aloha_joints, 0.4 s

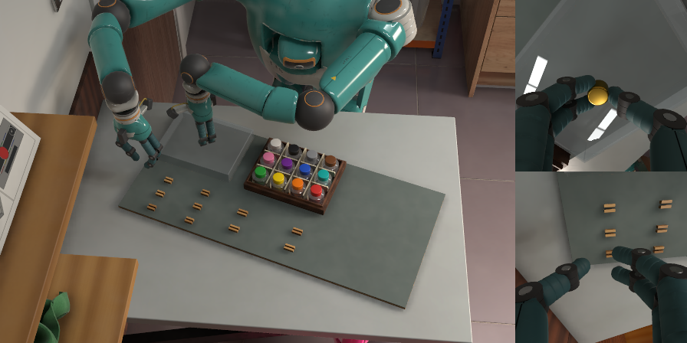R joints 104 55 -61 76 93 -98 -48, 596 -179 145, -1 8 -100, -5 100 8, 21, tips 0 -20 145, 12 19 146, -12 18 146. L joints 109 17 -71 87 -96 94 -38, 411 -125 61, 1 0 -100, -66 -75 -1, 10, tips 0 13 145, 12 -14 146, -12 -13 146. Torso joints 406. Base. Camera 1479 630 1577, -53 -30 -79, -45 89 -3
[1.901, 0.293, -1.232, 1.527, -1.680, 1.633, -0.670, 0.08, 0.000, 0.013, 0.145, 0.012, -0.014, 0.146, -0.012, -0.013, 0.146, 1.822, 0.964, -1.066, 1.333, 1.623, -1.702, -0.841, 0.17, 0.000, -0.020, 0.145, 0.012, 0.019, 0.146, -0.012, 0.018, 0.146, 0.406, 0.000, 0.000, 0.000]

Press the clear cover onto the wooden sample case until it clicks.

[1.979, 0.315, -1.166, 1.528, -1.601, 1.702, -0.666, 0.00, 0.000, -0.015, 0.128, 0.012, 0.009, 0.136, -0.012, 0.008, 0.135, 1.821, 0.964, -1.066, 1.333, 1.623, -1.702, -0.840, 0.17, 0.000, -0.021, 0.145, 0.012, 0.019, 0.146, -0.012, 0.019, 0.146, 0.407, 0.000, 0.000, 0.000]
